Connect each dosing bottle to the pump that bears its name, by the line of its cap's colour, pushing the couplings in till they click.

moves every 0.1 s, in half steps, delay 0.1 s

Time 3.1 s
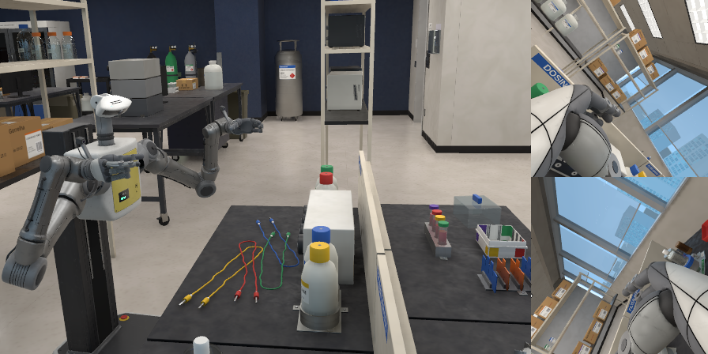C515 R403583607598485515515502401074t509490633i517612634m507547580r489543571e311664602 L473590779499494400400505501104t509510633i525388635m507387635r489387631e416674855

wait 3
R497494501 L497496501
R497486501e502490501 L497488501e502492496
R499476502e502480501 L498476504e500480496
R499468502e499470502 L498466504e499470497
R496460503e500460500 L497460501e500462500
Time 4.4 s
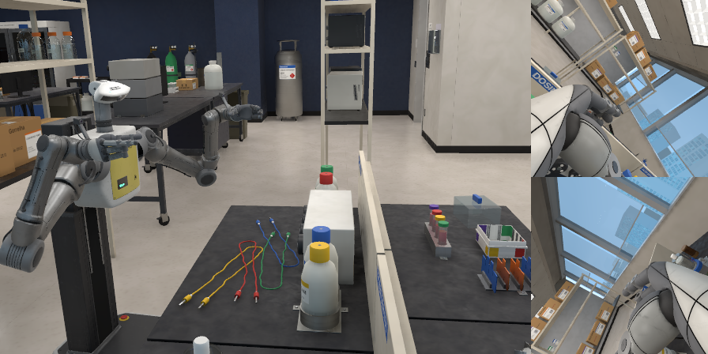C515 R403566607598485515515502401074t509490633i517612634m507547580r489543571e312649601 L473573779499494400400505501104t509510633i525388635m507387635r489387631e417660855

R497458501e501462503 L496460503e498462499
R496458503e502460501 L497458501e498460499
R498456504e500458500 L497456501e501458498
R499456502e500458500 L499456502e501458498
R497456501e500458500 L498456504e500458500
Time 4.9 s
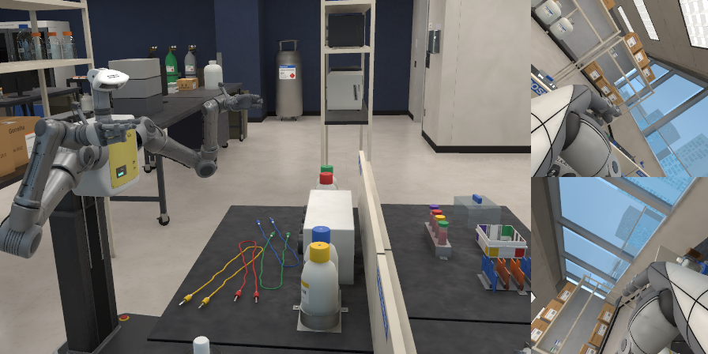C515 R403555607598485515515502401074t509490633i517612634m507547580r489543571e312638601 L473562779499494400400505501104t509510633i525388635m507387635r489387631e417649855

R497456501e500460500 L497458501e500460500
R496454503e501456498 L497456501e501458498
R497458501e502460501 L497458501e499460497
R497458501e502460501 L498456504e500458500
R499456502e500458500 L498456504e500458500
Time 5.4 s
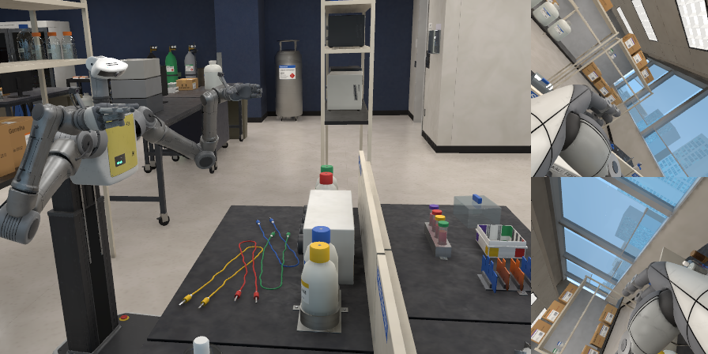C515 R403544607598485515515502401074t509490633i517612634m507547580r489543571e312626601 L473551779499494400400505501104t509510633i525388635m507387635r489387631e417638855

R498454504e500456500 L496456503e501458498
R496454503e500456500 L497456501e501458498
R496454503e501456498 L497454501e501456498
R497456501e502458501 L499456502e500458500
R499456502e502458501 L498456504e500458500
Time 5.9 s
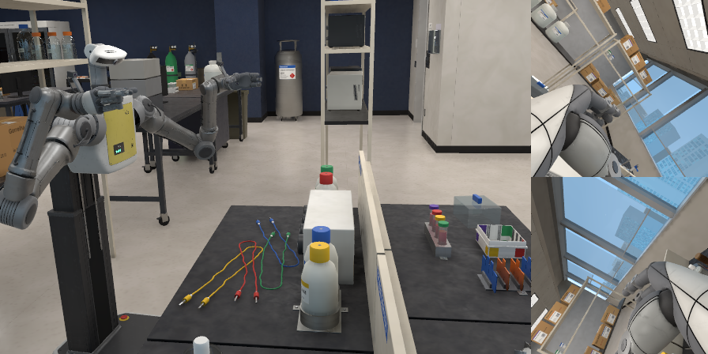C515 R403532607598485515515502401074t509490633i517612634m507547580r489543571e312615601 L473540779499494400400505501104t509510633i525388635m507387635r489387631e417626855

R499456502e500456500 L496456503e501458498
R496458503e499460502 L497458501e499460497
R496466503e499470506 L497466501e495466497
R496476503e499480506 L497476501e494476499
R497488501 L496488503
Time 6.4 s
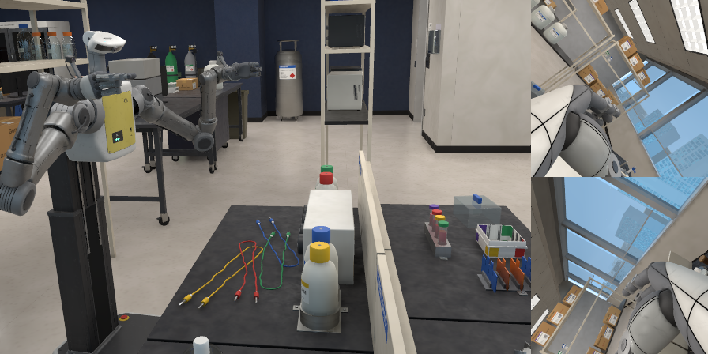C515 R403523607598485515515502401074t509490633i517612634m507547580r489543571e311605601 L473530779499494400400505501104t509510633i525388635m507387635r489387631e417615855

hold
R499496502
L499496502
hold
hold
hold
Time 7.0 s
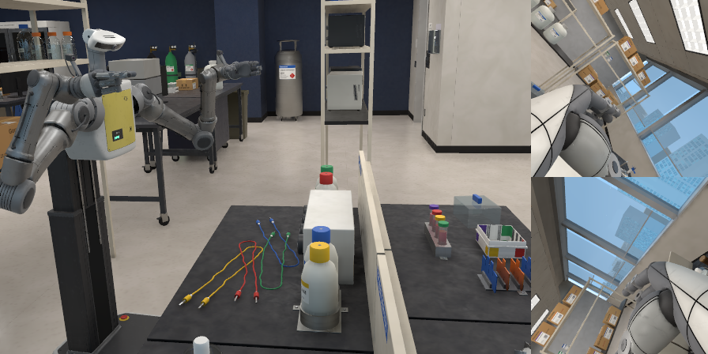C515 R403522607598485515515502401074t509490633i517612634m507547580r489543571e311603602 L473529779499494400400505501104t509510633i525388635m507387635r489387631e416614855

hold
B501501500
B508505504
B520512511
B533520517
B542526521
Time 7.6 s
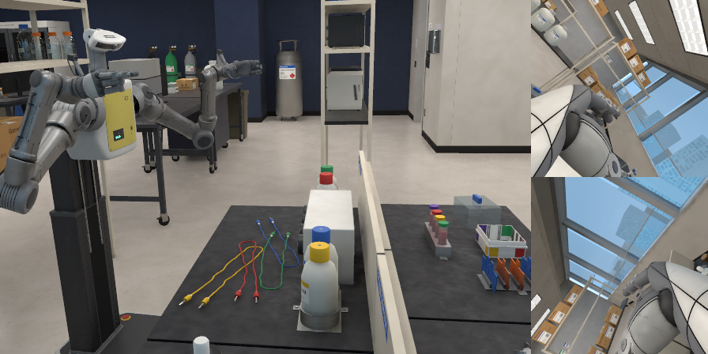C515 R409522609597484517518502402074t509490633i517612634m507547580r489543571e324603604 L476528783501494400400505499104t509510633i525388635m507387635r489387631e422614860

B546529523
B544528523
B535522518
B522514512
hold
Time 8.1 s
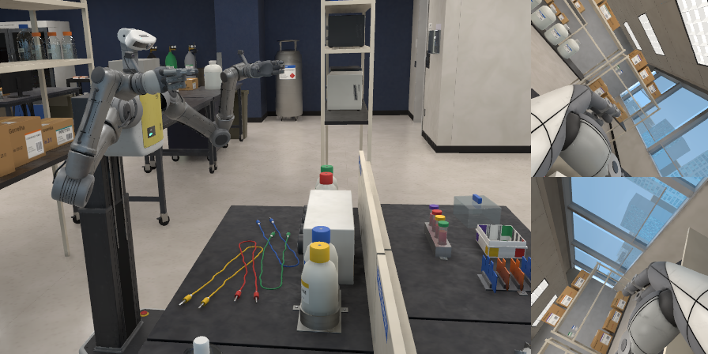C515 R447522627596485524525502403074t509490633i517612634m507547580r489543571e355603612 L501530805508494401400504492104t509510633i525388635m507387635r489387631e435614875

hold
hold
hold
hold
hold
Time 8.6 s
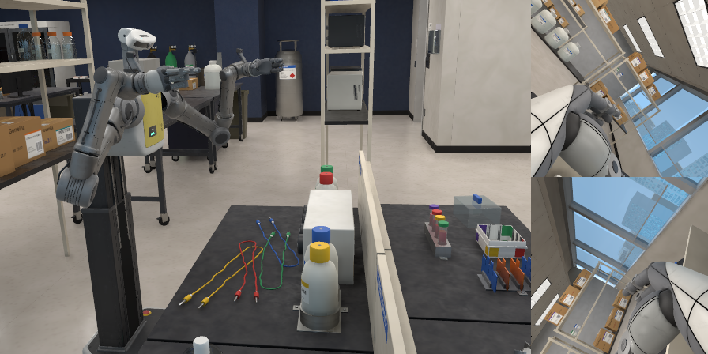C515 R445522626596485525525502403074t509490633i517612634m507547580r489543571e356603612 L498529805509494401401505491104t509510633i525388635m507387635r489387631e435614875

hold
hold
hold
hold
hold
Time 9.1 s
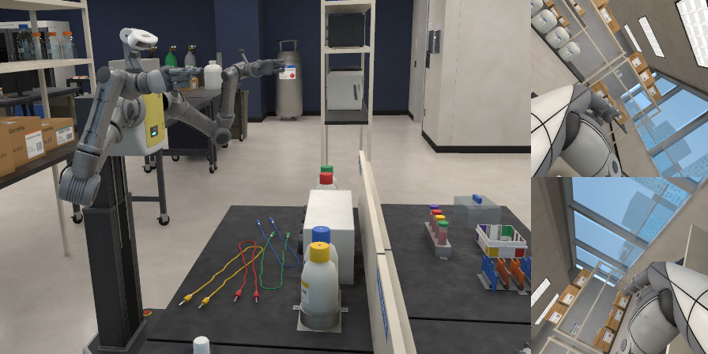C515 R446522626596485525525502403074t509490633i517612634m507547580r489543571e356603612 L499529805509494401401505491104t509510633i525388635m507387635r489387631e435614875

hold
hold
hold
hold
hold
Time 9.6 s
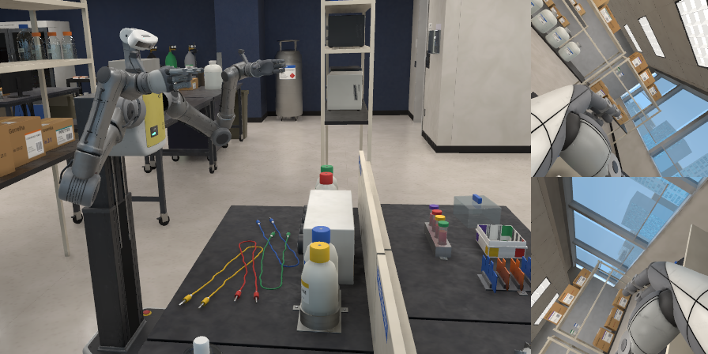C515 R446522626596485525525502403074t509490633i517612634m507547580r489543571e356603612 L499529805509494401401505491104t509510633i525388635m507387635r489387631e435614875

hold
hold
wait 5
R506524515519486499500t501504501i500493502 L498512517504502500500
R516552529538472498500t501507501i499489502 L499528538509502500500
R523570538552462497500t501509500i499487501 L501546560513504501500
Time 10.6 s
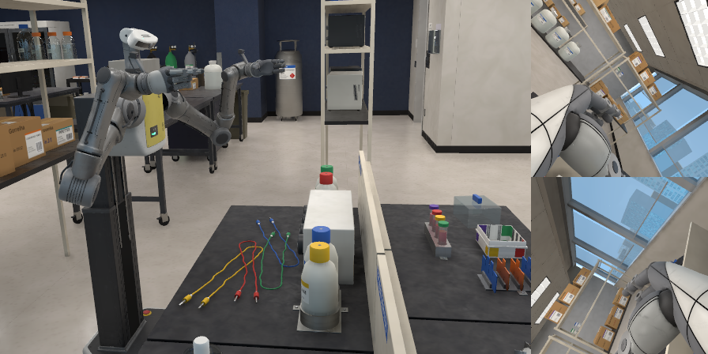C515 R447524627595484527529506404072t509491633i517611634m507547580r489543571e357605613 L499530806508495400400505492104t509510633i525388635m507387635r489387631e434614876

R525576541557458497500t502510500i500489500 L502558576521506500500
R524576543559456496500t501510500i500490496 L502566583525506500500e447496539
R524576543559456496500t502510497i500490493 L503568586525506500500e453496531
R523576540559456496500t502510493i500490490 L503570586527506501500e460492528
R524574539558454498500t502510490i500491491 L504568584529508502500e467484527
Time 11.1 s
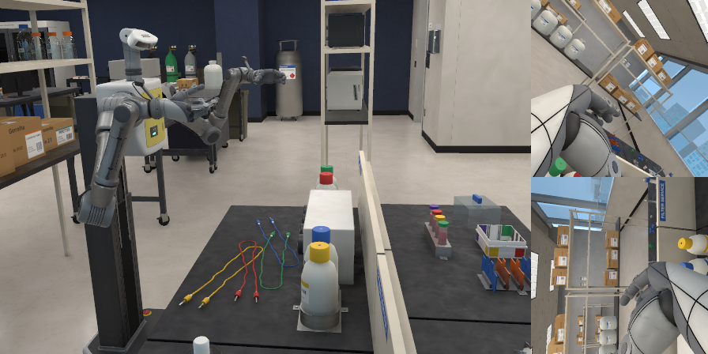C515 R453542638580461546560547435045t511507633i516590632m507547580r489543571e362628630 L500546825504513401400505497104t509510633i525388635m507387635r489387631e421614885

R524572539558454498500t503510491i501491495 L504568584529508502500e475482525
R524572539560456499500t502510495i500496499 L504568584530508500500
R522570539561460501500t502509498i501496500 L504568584530506500500
R521568541562464504500i501496500e518548601 L502568583530506500500
R518566542563468510500t499496503i501496499 L502568583529508502500
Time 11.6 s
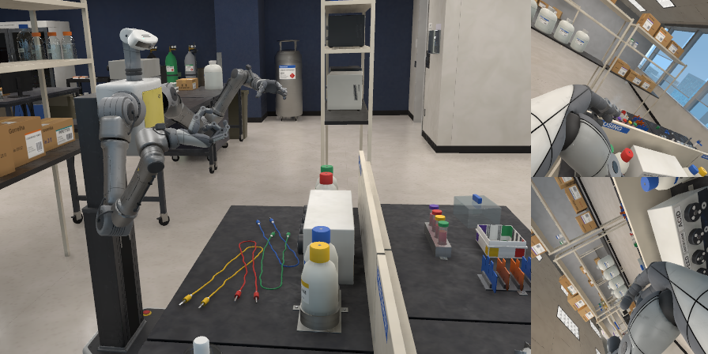C515 R460562650559431542575566502022t515524622i517578624m507547580r489543571e367649661 L502568850496539408400504506104t509510633i525388635m507387635r489387631e412609893

R518564542565472515500t499506500i502486495m500500497r500501498 L503568582529508502500
R518562542566472518500t500496499i500499500m500499500r500501500e467516555 L504568580527506501500
R516560541566472518500t500499498m500500501e444506524 L503566577525506500500
R513560539565472520500t500500499r500500501e439502512 L499558568523504499500
R514562537565474520500t500504500e448502515 L498546554519504499500
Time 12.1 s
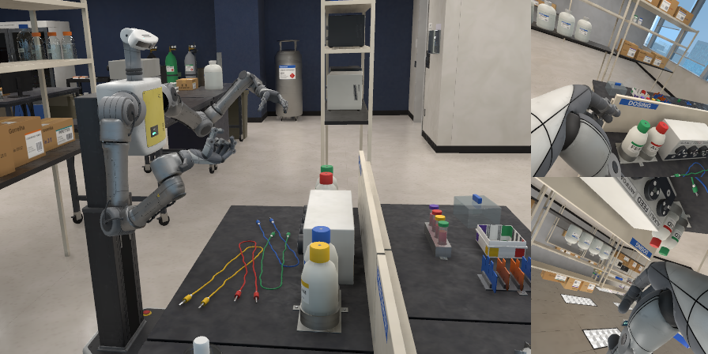C515 R465577659561422515561558554020t515523622i518572623m507547580r489544571e361653674 L503586870491557419401501512104t509510633i525388635m507387635r489387631e410605896

R516560538566474518500e455498512 L500526530511502501500
R516558538566472518500e463498514
R516556538566472518500e469498510
R514556537565474520500e473498508 L497496496
R514556537565478522500e473498508
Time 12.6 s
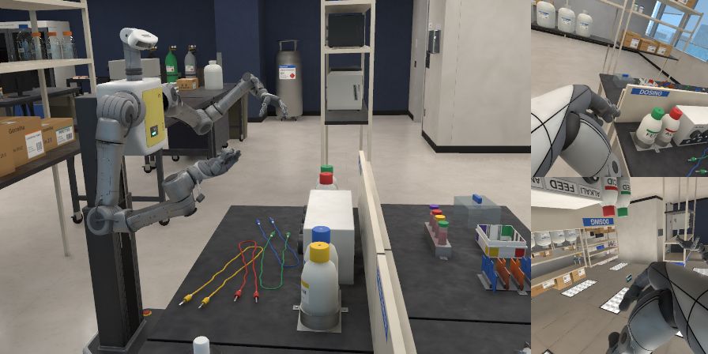C515 R471595670575436485533516593018t516527622i518574623m507547580r489544571e348653678 L503593878489564424401500514104t509510633i525388635m507387635r489387631e410603897

R514552537565480527500e477498513
R514552537565484531500e480500519
R514550537564488533500
R515550535563488535500
R516550534562488536500
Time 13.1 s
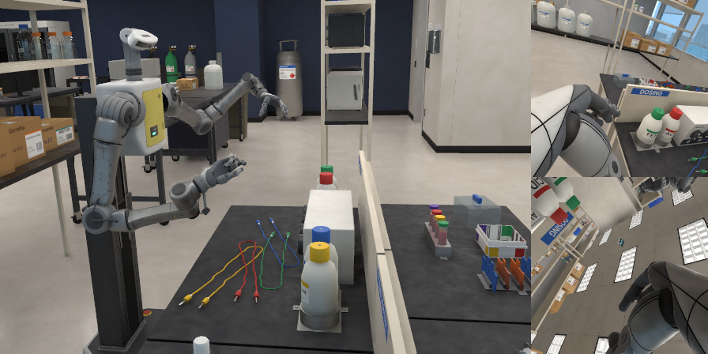C515 R476611679591473468521465591018t516527622i518574623m507547580r489544571e343653684 L503593878489564424401500514104t509510633i525388635m507387635r489387631e410603897

R517552532562488536500
R517552532563488535500
R517552532563488535500
R517552532563488535500
R518552530565488536500
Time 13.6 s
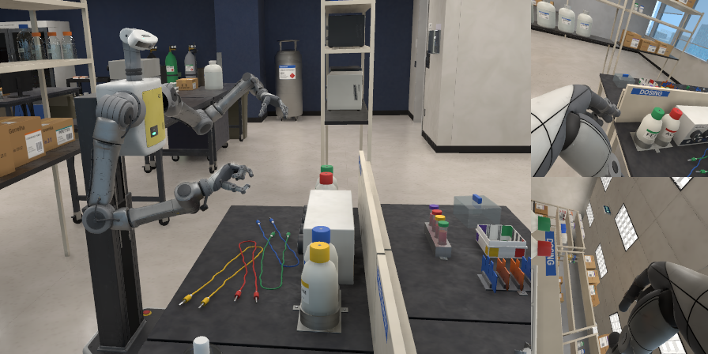C515 R481627689595520477530428562018t516527622i518574623m507547580r489544571e343653683 L503592878489564424401500514104t509510633i525388635m507387635r489387631e410603897

R520554529562490536500
R522556530557496542500
R523556533553504549500
R525556534548510554500
R525556534546510557500
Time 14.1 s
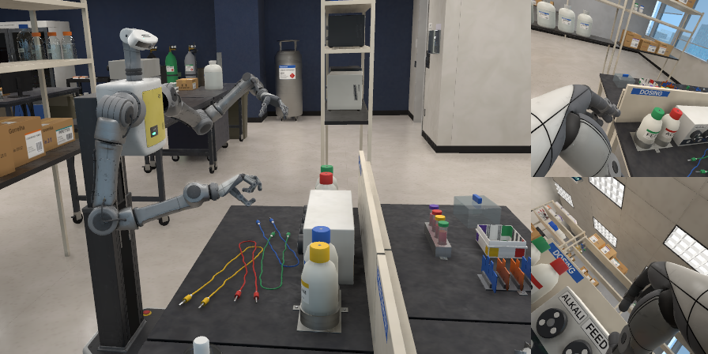C515 R487644698580561502559422520018t516527622i518574623m507547580r489544571e351654681 L503592878489564424401500514104t509510633i525388635m507387635r489387631e410603897

R525560534546510557500e567504498
R525564534546512557500e575500489
R527568531543512558500e579498484
R525572530543512558500e580498496
R525574530546512557500e578494491
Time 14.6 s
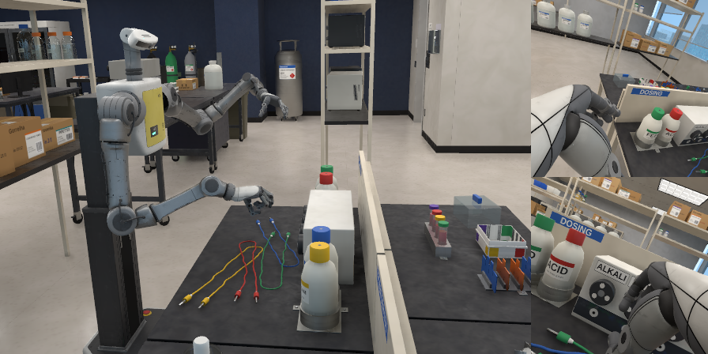C515 R493662709541587527591461487018t516527622i518574623m507547580r489544571e369655679 L503593878489564424401500514104t509510633i525388635m507387635r489387631e410603897

R521578528544510554500e571488482
R515574522531508540500e550492493
R507562516516504520500
R501536507505502507500
hold
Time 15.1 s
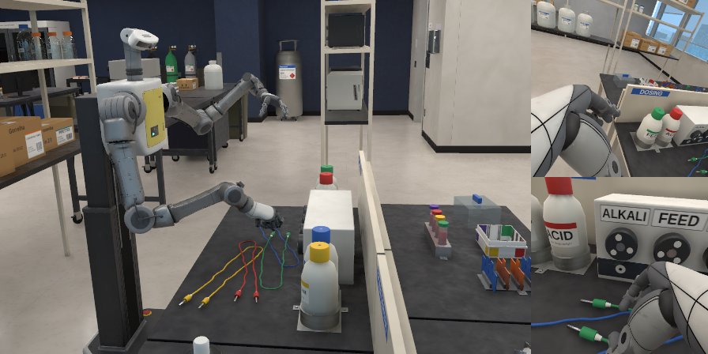C515 R496680716514585550597499475018t516527622i518574623m507547580r489544571e379653678 L503593878489564424401500514104t509510633i525388635m507387635r489387631e410603897

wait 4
L497498496
hold
hold
L497496496
hold
hold
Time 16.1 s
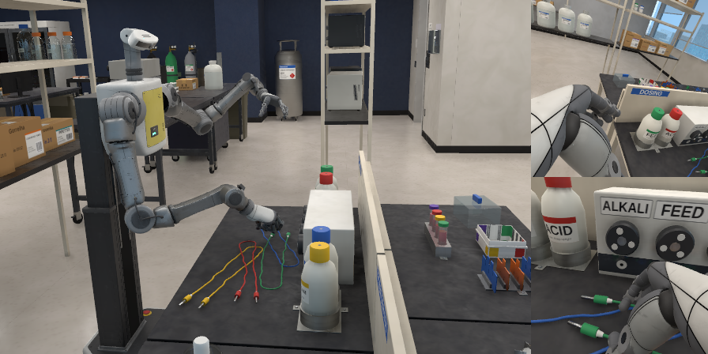C515 R496682716513586550597500474018t516527622i518574623m507547580r489544571e380653679 L503592878489564424401500514104t509510633i525388635m507387635r489387631e410603897

R500514509497502501500t501504500i500497500e507498499
R501532519495504502500t501505500i500495500e509498500
R503544524495506502500t500502500i500498500e512498502
R501544523495506502500t501507498i501493498m500500498r500500499e511498504
R499534518t500502500i500499500m500500499r500499500e510500508
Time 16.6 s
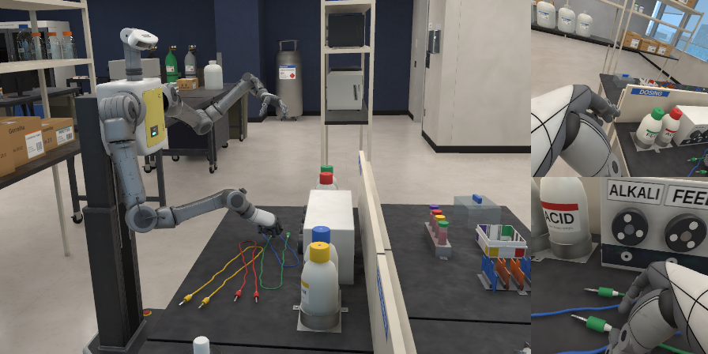C515 R497690721514588546596500471011t517531622i518570623m507547580r489544571e381653679 L503592878489564424401500514104t509510633i525388635m507387635r489387631e410603897

R499524513t500505499i500495499r500500499
R499512506t500498501i500501501m500500501r500500501
hold
hold
Rt499497501
R499498497t499496501
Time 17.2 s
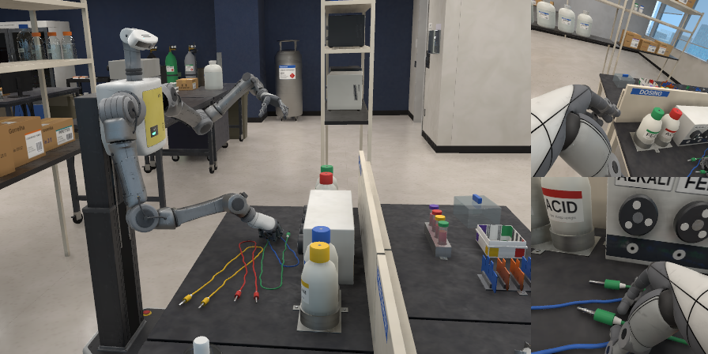C515 R497693723514588546596500470007t517534621i518569624m507547580r489544572e382653680 L503592878489564424401500514104t509510633i525388635m507387635r489387631e410603897

R502482488498498499500
R511464476498496499500t499496502
R540464472500488500500t500499501
R569480479500480500500t500501500
R574502490500480500500
